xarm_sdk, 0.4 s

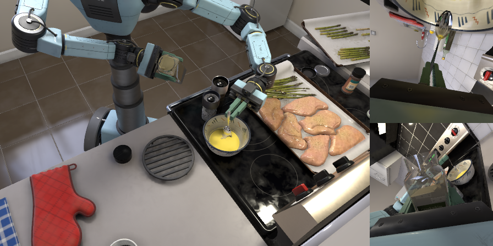R 244 315 190, 17 99 0, 79 -14 -60, 63. L 381 527 174, 89 -44 -8, 44 90 0, 8. Camera 989 489 890, -60 -10 -79, -23 97 4
right.set_servo_cartesian([244.2, 314.8, 190.1, -89.9, -53.4, -10.0])
right.set_gripper_position(488)
left.set_servo_cartesian([381.3, 526.9, 174.5, -179.5, 85.2, 154.1])
left.set_gripper_position(59)

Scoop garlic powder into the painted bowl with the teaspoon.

right.set_servo_cartesian([268.0, 303.1, 175.8, -90.5, -75.3, -9.4])
right.set_gripper_position(407)
left.set_servo_cartesian([417.1, 518.8, 194.5, -166.4, 58.3, 166.4])
left.set_gripper_position(44)
